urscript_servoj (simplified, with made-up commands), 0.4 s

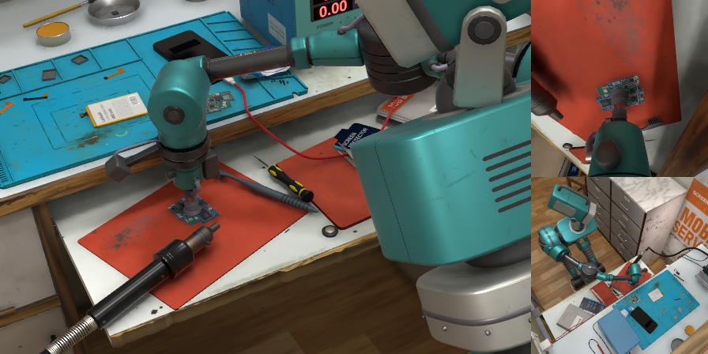R joints 118 -14 -102 44 -88 77 -40, 485 161 2, 2 1 -100, 99 15 2, 40. Torso joints 272. Camera -422 440 772, 73 -32 -61, -44 -89 -7
servoj([2.0655, -0.2494, -1.7763, 0.7621, -1.5284, 1.3465, -0.7035])
rq_move(0)
set_torso([0.272])

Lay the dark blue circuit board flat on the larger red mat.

servoj([2.0772, -0.2337, -1.7716, 0.7952, -1.5309, 1.3409, -0.6867])
